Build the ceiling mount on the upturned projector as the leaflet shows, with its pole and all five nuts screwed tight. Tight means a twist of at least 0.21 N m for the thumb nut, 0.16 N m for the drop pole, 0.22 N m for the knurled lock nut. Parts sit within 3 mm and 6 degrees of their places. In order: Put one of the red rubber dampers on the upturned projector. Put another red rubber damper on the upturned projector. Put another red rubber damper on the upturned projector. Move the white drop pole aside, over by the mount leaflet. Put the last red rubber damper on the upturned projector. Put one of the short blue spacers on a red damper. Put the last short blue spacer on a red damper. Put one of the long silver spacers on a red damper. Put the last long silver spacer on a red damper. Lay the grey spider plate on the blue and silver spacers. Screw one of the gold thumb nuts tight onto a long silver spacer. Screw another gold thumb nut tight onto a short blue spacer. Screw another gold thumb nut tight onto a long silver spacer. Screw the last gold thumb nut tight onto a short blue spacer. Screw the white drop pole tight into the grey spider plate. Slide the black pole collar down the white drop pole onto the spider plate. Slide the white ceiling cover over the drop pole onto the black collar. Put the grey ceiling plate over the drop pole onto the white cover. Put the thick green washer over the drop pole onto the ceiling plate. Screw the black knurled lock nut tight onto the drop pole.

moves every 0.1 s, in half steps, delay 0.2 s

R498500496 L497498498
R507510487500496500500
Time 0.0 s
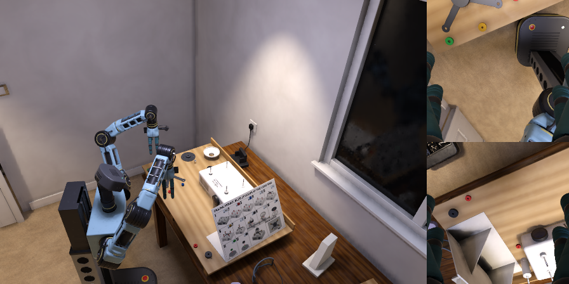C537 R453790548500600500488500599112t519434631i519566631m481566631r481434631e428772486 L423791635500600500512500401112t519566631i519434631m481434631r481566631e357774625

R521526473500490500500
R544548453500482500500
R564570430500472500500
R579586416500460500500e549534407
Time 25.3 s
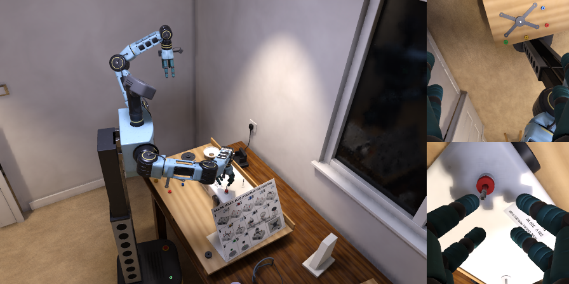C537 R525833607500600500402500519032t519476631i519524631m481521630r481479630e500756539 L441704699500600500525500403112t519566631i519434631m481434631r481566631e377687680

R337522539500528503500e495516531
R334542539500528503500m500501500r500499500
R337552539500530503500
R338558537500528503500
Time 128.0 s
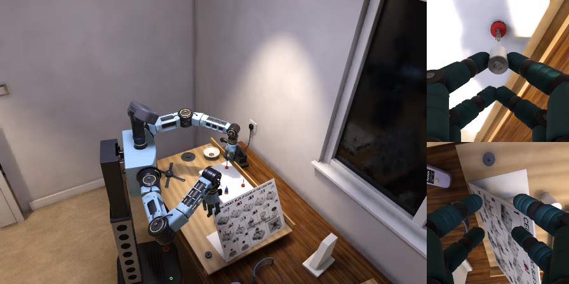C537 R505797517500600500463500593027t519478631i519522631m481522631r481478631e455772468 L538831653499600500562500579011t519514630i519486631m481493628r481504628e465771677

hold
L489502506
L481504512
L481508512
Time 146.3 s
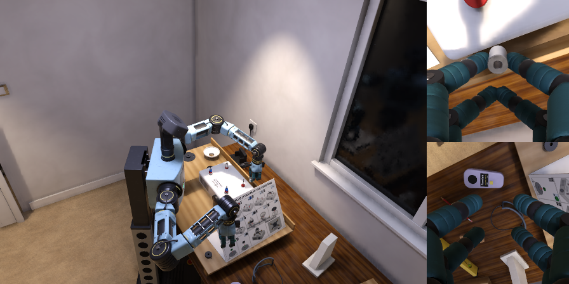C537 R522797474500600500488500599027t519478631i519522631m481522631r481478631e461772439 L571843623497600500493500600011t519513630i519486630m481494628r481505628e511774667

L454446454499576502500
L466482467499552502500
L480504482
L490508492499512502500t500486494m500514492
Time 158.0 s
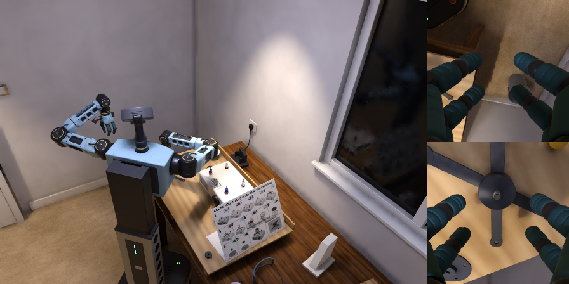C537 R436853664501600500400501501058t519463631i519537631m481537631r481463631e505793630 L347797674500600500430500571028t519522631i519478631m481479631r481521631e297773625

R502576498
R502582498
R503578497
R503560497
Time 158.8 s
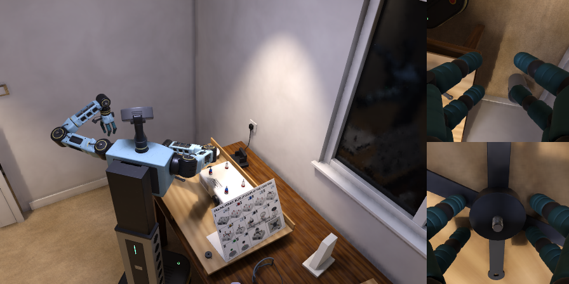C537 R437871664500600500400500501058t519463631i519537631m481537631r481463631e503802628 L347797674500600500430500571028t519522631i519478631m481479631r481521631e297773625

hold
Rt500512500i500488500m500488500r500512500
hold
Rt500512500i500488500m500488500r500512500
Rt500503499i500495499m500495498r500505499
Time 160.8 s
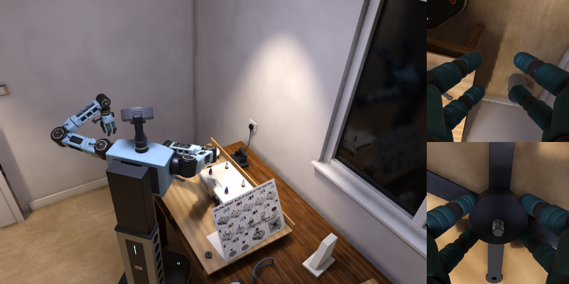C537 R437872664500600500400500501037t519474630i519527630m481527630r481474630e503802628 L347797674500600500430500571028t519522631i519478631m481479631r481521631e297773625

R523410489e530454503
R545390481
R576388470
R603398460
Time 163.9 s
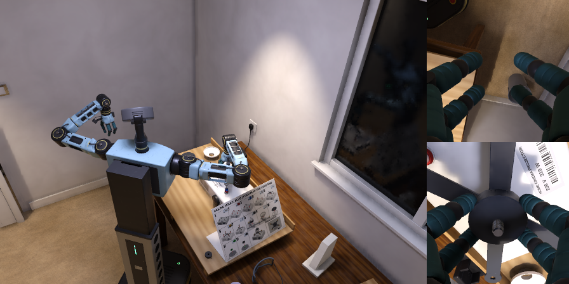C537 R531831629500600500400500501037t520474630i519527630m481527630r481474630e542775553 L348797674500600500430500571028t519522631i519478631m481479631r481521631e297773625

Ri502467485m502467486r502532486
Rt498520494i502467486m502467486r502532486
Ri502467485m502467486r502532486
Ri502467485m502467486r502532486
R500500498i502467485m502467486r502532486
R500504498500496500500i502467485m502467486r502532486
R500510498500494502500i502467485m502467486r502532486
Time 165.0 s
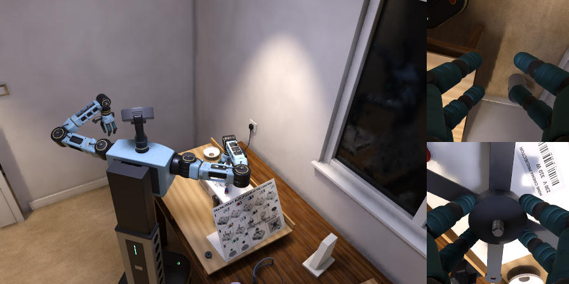C537 R531833630500600500400500498037t519474630i519527630m481527630r481474630e543775554 L348797674500600500430500571028t519522631i519478631m481479631r481521631e297773625

R500512498i502467485m502467486r502532486
R500512498i502467485m502467486r502532485
R500512498i502467485m502467486r502532485
R498514498i502467486m502467487r502532486
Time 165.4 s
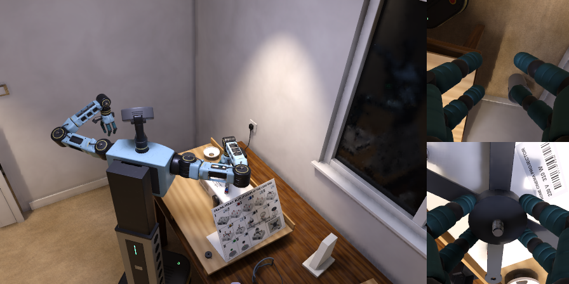C537 R531835630500600500400500496037t519474630i519527630m481526630r481474630e543775554 L347797674500600500430500571028t519522631i519478631m481479631r481521631e297773625

R498512498i502467486m502468487r502532486
R498512498i502467485m502467486r502532485
R498512498i502467485m502467486r502532485
R498512498i502467486m502467487r502532486
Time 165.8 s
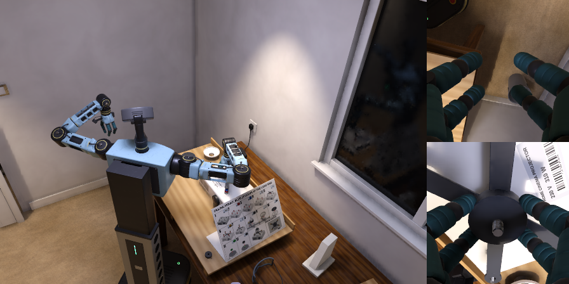C537 R531838630500600500400500496037t519474630i519526630m481526630r481474630e543775554 L347797674500600500430500571028t519522631i519478631m481479631r481521631e297773625

R498512498i502467486m502468487r502532486
R498510498i502467486m502468487r502532486
Ri502467486m502468487r502532486
Ri502467486m502468487r502533486
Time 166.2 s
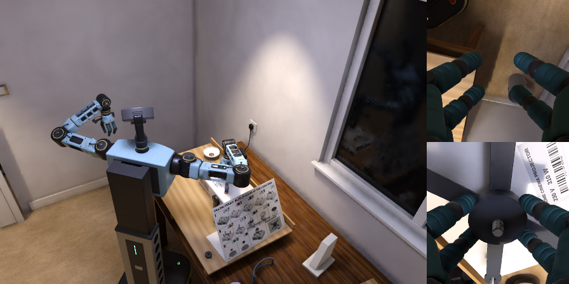C537 R531840630500600500400500496037t519474630i519526630m481526630r481474630e543776555 L347797674500600500430500571028t519522631i519478631m481479631r481521631e297773625

R500498498i502467486m502468487r502533486
Ri502467486m502468487r502533486
Ri502467486m502468487r502533486
R498498498i502467485m502467486r502532485
Ri502467485m502467486r502532485
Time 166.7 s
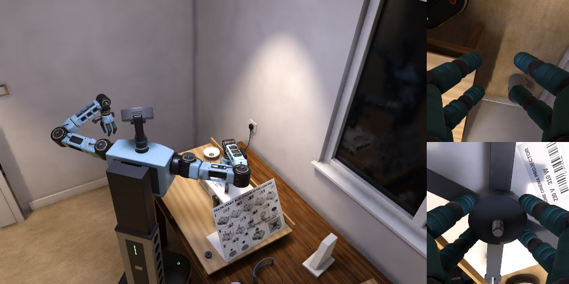C537 R531840630500600500400500496037t519474630i519527630m481527630r481474630e543776555 L347797674500600500430500571028t519522631i519478631m481479631r481521631e297773625

Ri502467486m502468487r502532486
Ri502467486m502468487r502533486 E494502
Ri502467486m503468487r502533486 E474507
Ri502467485m503468486r502533485 E442515
Ri502467485m503468486r503533485 E408523
Ri503467486m503468487r503532486 E380530
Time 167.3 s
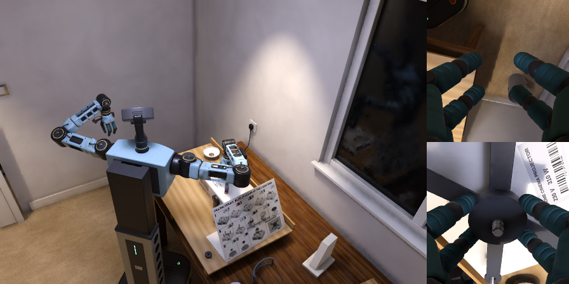C537 R531840630500600500400500496037t519474630i519526630m481526630r481474630e543776555 L348797674500600500430500571028t519522631i519478631m481479631r481521631e297773625

Ri503467486m503468487r503532486 E364535
Ri503467486m503468487r503533486 E361535
Ri503467485m503468486r503533485 E374532
Ri503467485m503468486r503533485 E400526
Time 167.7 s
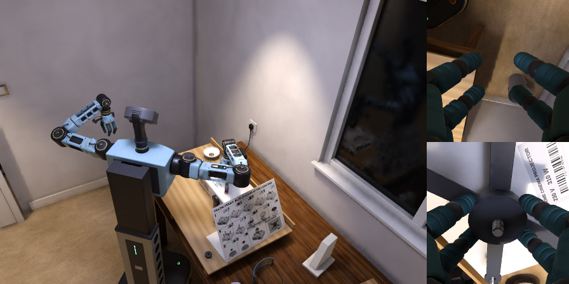C537 R531840630500600500400500496037t519474630i519526630m481526630r481474630e543776555 L348797674500600500430500571028t519522631i519478631m481479631r481521631e297773625

Ri503467485m503468486r503533485 E436517
Ri503467486m503468487r503533486
Ri503467486m503468487r503533486
Ri503467485m503468486r503533485
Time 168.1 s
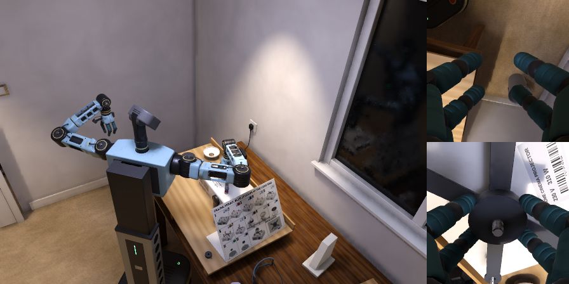C537 R531840630500600500400500496037t519474630i519526630m481526630r481474630e543776555 L348797674500600500430500571028t519522631i519478631m481479631r481521631e297773625

Ri503467485m503468486r503533485
Ri503467485m503468486r503533485
Ri503467486m503468487r503533486
R500500497t499517495i502471489m502472490r502528489
R500498497t500507499i501487497m501488497r501512497
R500496497501498499500t500499500i500501500m500501500r500499500
Rt500497500i500503500m500503500r500497500
R499496499t500496500i500504500m500504500r500496500
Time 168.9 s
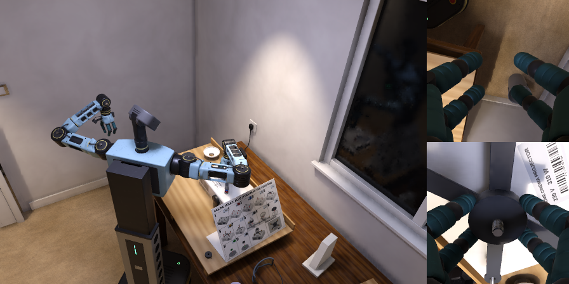C537 R531840630500600500400500496038t519473630i519527630m481527630r481473631e543776555 L347797674500600500430500571028t519522631i519478631m481479631r481521631e297773625

R499478501500500500500t499491500i500508500m500508500r500492500
R497456508i500509500m500509500r500491500
R493450542500496500500i500506500m500506500r500494500
R487458587500494500500t500499500i500502500r500498500
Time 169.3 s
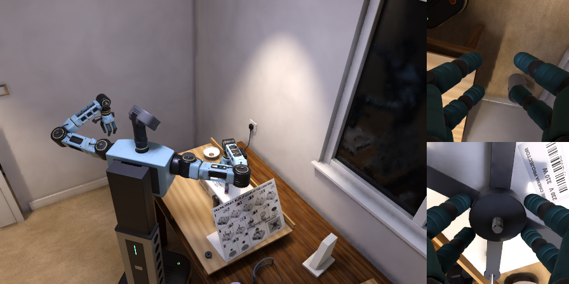C537 R531838630500600501400500495051t519466630i519533631m481533631r481467631e543775554 L347797674500600500430500571028t519522631i519478631m481479631r481521631e297773625

R482476628500490500500t500500501
R478492654500486500500
R477506661500484500500
R475516662501484499500e467524662
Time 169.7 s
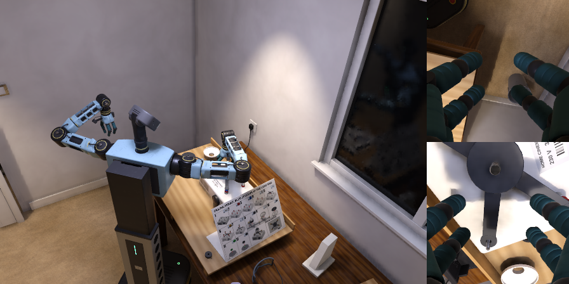C537 R529832644500600500400500492058t519463631i519537631m481537631r481463631e544778566 L347797674500600500430500571028t519522631i519478631m481479631r481521631e297773625

R476536654503484497500e455522649
R477558647503484497500e442522639
R482590620503486497500
R487614590503486497500
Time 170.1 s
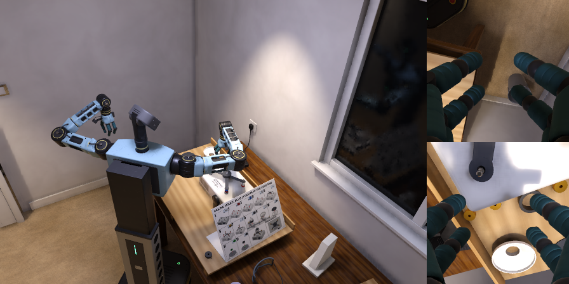C537 R526835670499600499402499483058t519463631i519537631m481537631r481463631e540783592 L347797674500600500430500571028t519522631i519478631m481479631r481521631e297773625

R492616555
R498602527
R500568508504496499500
R501538501
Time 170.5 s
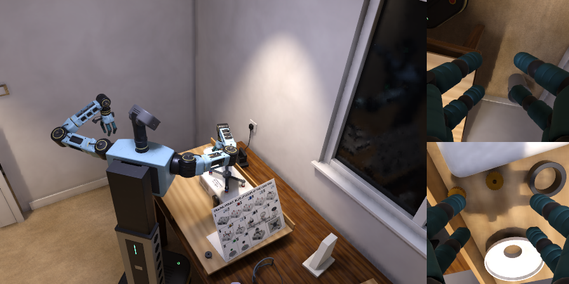C537 R523852685499600498403499476058t519463631i519537631m481537631r481463631e531788609 L347797674500600500430500571028t519522631i519478631m481479631r481521631e297773625

hold
hold
hold
hold
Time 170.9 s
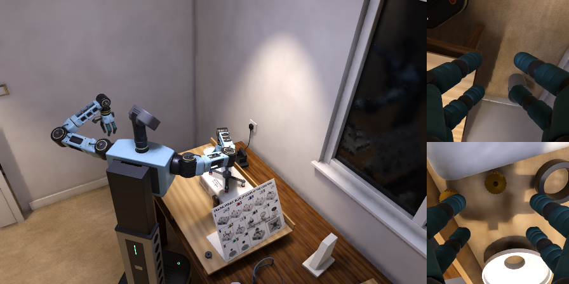C537 R523859686500600500403500475058t519463631i519537631m481537631r481463631e529792610 L347797674500600500430500571028t519522631i519478631m481479631r481521631e297773625

hold
R502498496
hold
R502498496
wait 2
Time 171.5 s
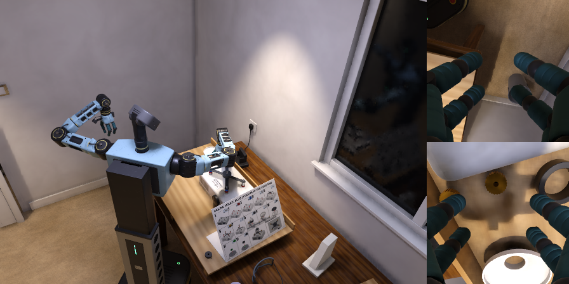C537 R523859686500600500403500475058t519463631i519537631m481537631r481463631e529792610 L347797674500600500430500571028t519522631i519478631m481479631r481521631e297773625

Rt500505500i500495501m500495501r500505501
hold
Rt500505500i500495500m500495500r500505500
Rt500505500i500495500m500495500r500505500
Rt500505500i500495500m500495500r500505500
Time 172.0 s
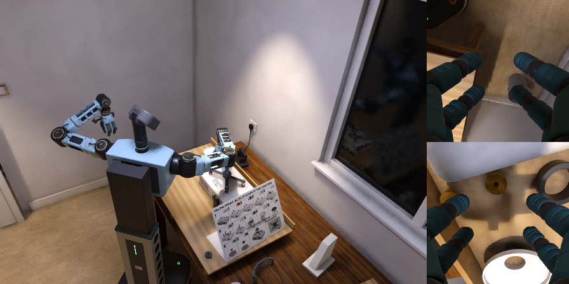C537 R524859686500600500403500475050t519467631i519533631m481534631r481467631e529792610 L347797674500600500430500571028t519522631i519478631m481479631r481521631e297773625

Rt500503499r500504499
Rt500508498i500488497m500488497r500512497
Rt500501500i500499500m500498500r500501500
R503504497t500499501
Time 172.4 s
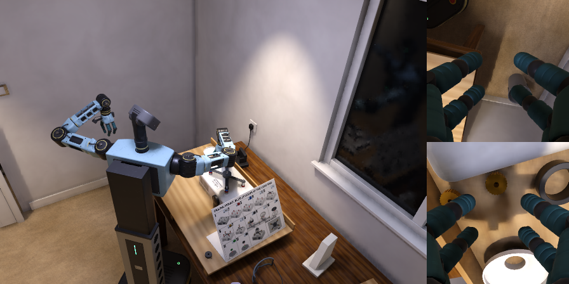C537 R524859686500600500403500475040t519472631i519528631m481528631r481472631e529792610 L347797674500600500430500571028t519522631i519478631m481479631r481521631e297773625

R503516497m500504501
R506530497
R503538497500502500500
R501542499
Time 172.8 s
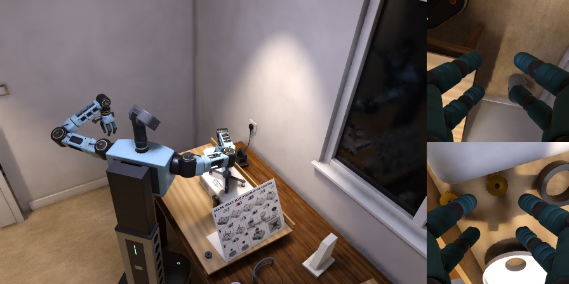C537 R524860686500600500403500475038t519473631i519527631m481527631r481473631e529792610 L347797674500600500430500571028t519522631i519478631m481479631r481521631e297773625

R500542497
R500542497
R500540497
R500536497
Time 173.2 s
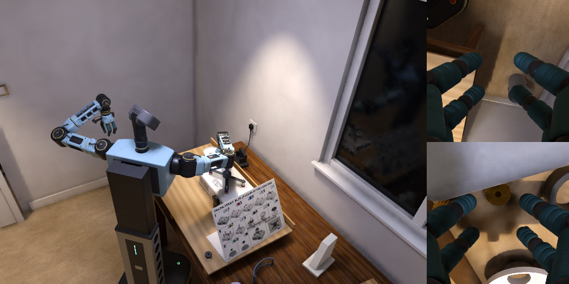C537 R524867686500600500403500475038t519473631i519527631m481527631r481473631e528795611 L347797674500600500430500571028t519522631i519478631m481479631r481521631e297773625

hold
hold
hold
R500500497
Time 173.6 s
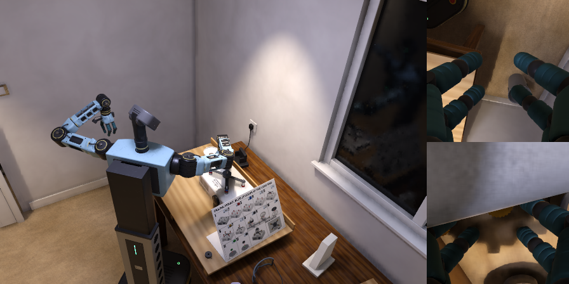C537 R524872686500600500403500475038t519473631i519527631m481527631r481473631e526797612 L347797674500600500430500571028t519522631i519478631m481479631r481521631e297773625

hold
Rt500504500i500496500m500497500r500503500
Rt500512500i500488500m500488500r500512500
Rt500513500i500488500
Rt500506500i500490500m500489500r500511500
Rt500500499i500500499m500495500r500505500
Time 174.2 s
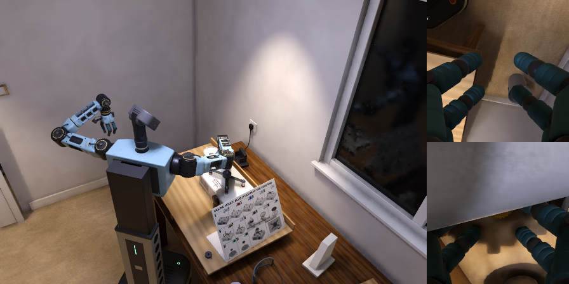C537 R524873686500600500403500476030t519477631i519524631m481524631r481476631e526798612 L347797674500600500430500571028t519522631i519478631m481479631r481521631e297773625

Rt500505498i500494498m500498499r500502499
Rt500512496i500485495m500491496r500509496
Rt500517494i500477491m500483492r500517492
Rt500518493i500474489m500482491r500518491
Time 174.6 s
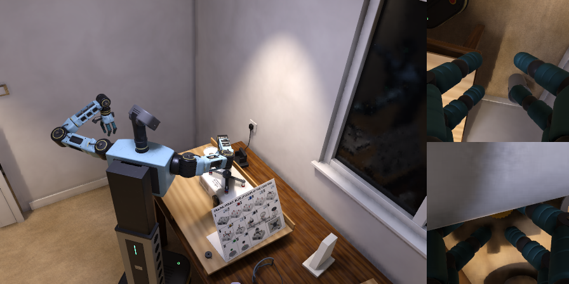C537 R524873686500600500403500476024t519481631i519521632m481514631r481486631e526798612 L347797674500600500430500571028t519522631i519478631m481479631r481521631e297773625

Rm500488494
Rt500516494i500473489r500510495
R500490497500498500500i500474489
R500468497500494500500
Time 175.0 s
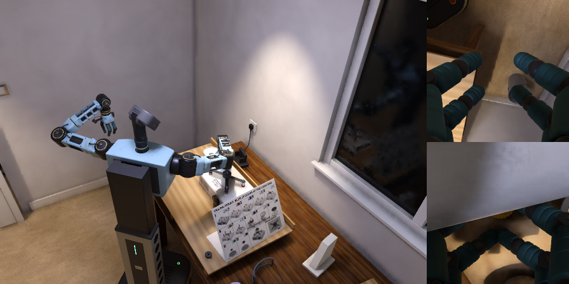C537 R524873686500600500403500475021t519483631i519520632m481506627r481494627e526798612 L347797674500600500430500571028t519522631i519478631m481479631r481521631e297773625

R502438496500482500500
R500402492500458500500e526456486
R499376482500434500500e533446479
R498362466500412500500e540438464
